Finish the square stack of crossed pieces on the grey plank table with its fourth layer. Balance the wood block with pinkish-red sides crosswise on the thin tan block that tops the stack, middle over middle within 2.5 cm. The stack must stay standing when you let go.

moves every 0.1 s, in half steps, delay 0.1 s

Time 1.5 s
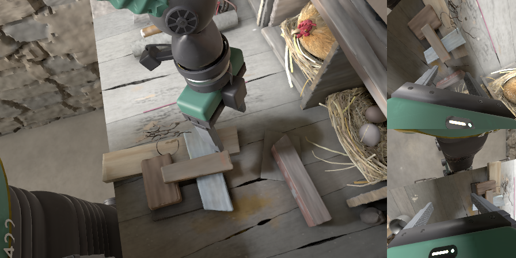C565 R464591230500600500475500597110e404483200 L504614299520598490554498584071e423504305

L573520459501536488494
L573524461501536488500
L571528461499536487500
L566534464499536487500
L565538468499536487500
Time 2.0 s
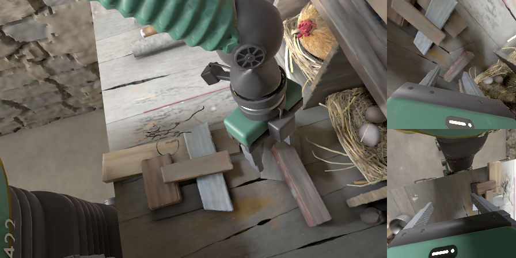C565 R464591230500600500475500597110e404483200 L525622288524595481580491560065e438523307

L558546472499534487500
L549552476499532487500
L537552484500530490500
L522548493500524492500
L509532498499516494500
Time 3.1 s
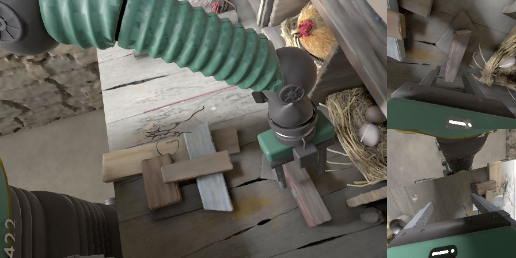C565 R464591230500600500475500597110e404483200 L538637282526593473593483532065e447546307

L496494499
hold
hold
L500498502
L504516501
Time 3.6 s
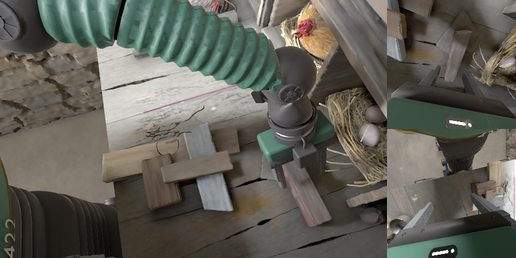C565 R464591230500600500475500597110e404483200 L538637282526593473593483532065e447545307

L508536502
L510548502
L509548504
L508542502
L506534501
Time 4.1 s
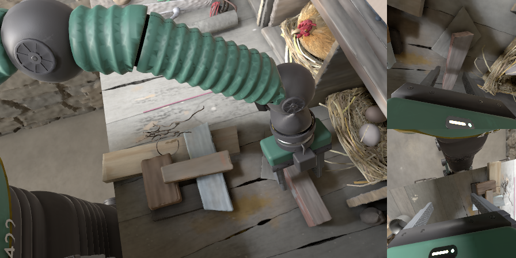C565 R464591230500600500475500597110e404483200 L540648283526593473593483532065e449556305

L502526500
L502518502500500498482
L500512502
L500506500
L498502500
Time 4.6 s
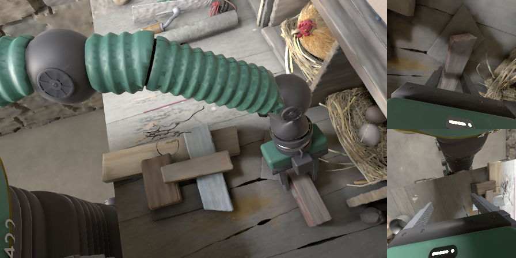C565 R464591230500600500475500597110e404483200 L542654283527592473593483532047e449566302

hold
hold
L496496499500500500460
L496496499500500500460
L498496500500500500490
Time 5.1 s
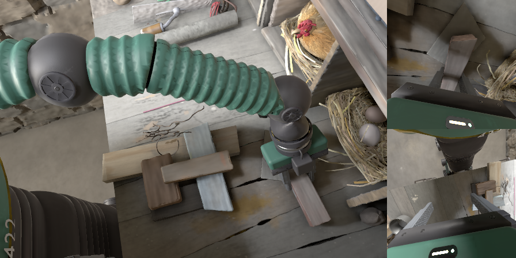C565 R464591230500600500475500597110e404483200 L542655283526592473593483532040e449566302

L498496500500500500490
L498494500500500498490
L496480501
L494464501500500500500
L488446499500500502500
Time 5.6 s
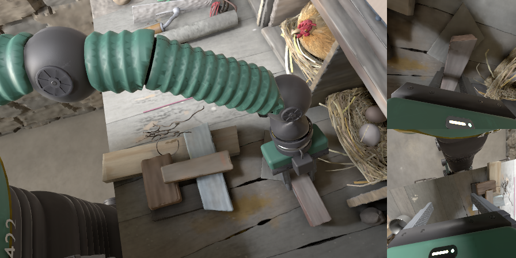C565 R464591230500600500475500597110e404483200 L542653283527592473593482532040e449564303

L480432499499500504500
L469422503500502508500
L458420503500504510500
L452428503497504512500
L450438505497502512500
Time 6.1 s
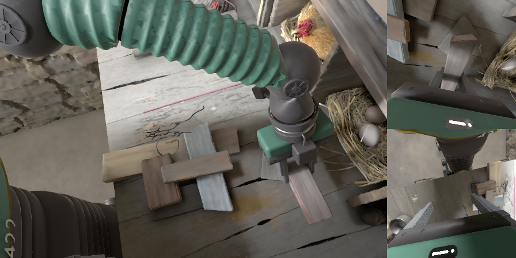C565 R464591230500600500475500597110e404483200 L534634284520594472595489530040e446543308

L452452503498502510500
L456464502498502508500
L473478502
hold
hold
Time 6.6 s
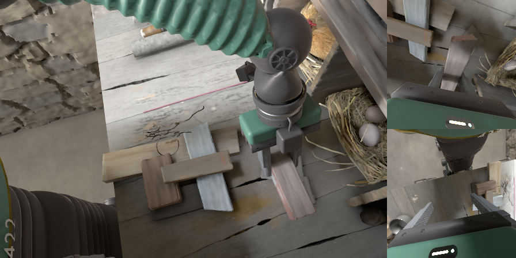C565 R464591230500600500475500597110e404483200 L526626284515595471595494530040e442534311

hold
L469494501500500502500
L437492504
L412490508497500503500
L400490508495500505500
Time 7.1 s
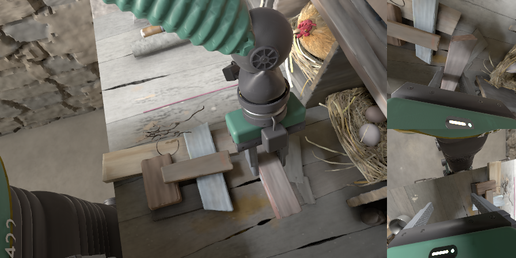C565 R464591230500600500475500597110e404483200 L518626285514595471595495530040e439528313

L395494509494500507500
L395498509496502507500
L404504507
L419512506499500504500
L439524505
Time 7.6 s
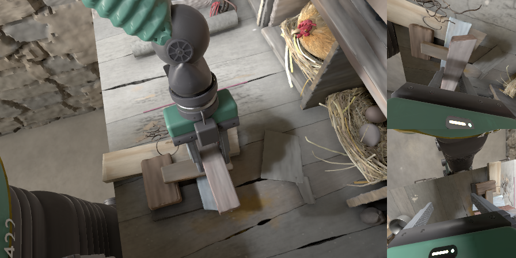C565 R464591230500600500475500597110e404483200 L492627287511594468595499530040e426513321

L460534503
L481534502
L494528501
L498518500
L496510499
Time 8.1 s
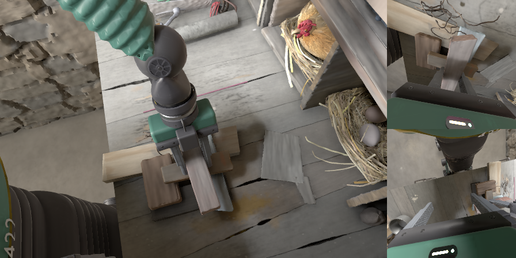C565 R464591230500600500475500597110e404483200 L485636288510594468595501530040e426514323

L497502497
hold
L498500498
hold
L498500500500500500529
hold
